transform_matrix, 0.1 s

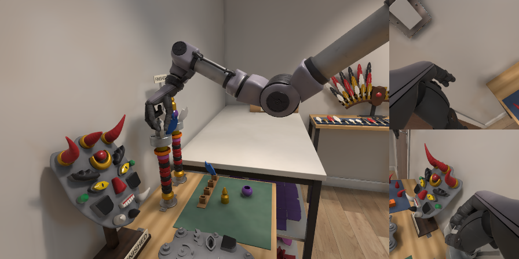R 632 -283 315, -13 21 -97, 79 62 3, 7, tips 15 36 125, 21 58 126, 5 58 125, -12 43 56, -28 40 51. L 592 424 282, 0 0 -100, -100 0 0, 96, tips 15 12 123, 26 -105 124, 5 -106 125, -16 -106 122, -40 -102 103. Base. Camera 307 264 500, 35 -89 -30, -94 -34 -6
right matrix: -0.604 0.787 -0.129 0.632 0.759 0.617 0.210 -0.283 0.245 0.029 -0.969 0.315; gripper: 0.007; thumb: 0.015 0.036 0.125; index: 0.021 0.058 0.126; middle: 0.005 0.058 0.125; ring: -0.012 0.043 0.056; little: -0.028 0.040 0.051
left matrix: 0.000 -1.000 0.000 0.592 -1.000 0.000 0.000 0.424 0.000 0.000 -1.000 0.282; gripper: 0.096; thumb: 0.015 0.012 0.123; index: 0.026 -0.105 0.124; middle: 0.005 -0.106 0.125; ring: -0.016 -0.106 0.122; little: -0.040 -0.102 0.103
base: 0.000 0.000 0.000

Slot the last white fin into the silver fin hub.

right matrix: -0.603 0.787 -0.130 0.632 0.757 0.616 0.216 -0.283 0.250 0.032 -0.968 0.315; gripper: 0.014; thumb: 0.015 0.031 0.125; index: 0.022 0.063 0.126; middle: 0.005 0.063 0.125; ring: -0.012 0.042 0.057; little: -0.028 0.040 0.052
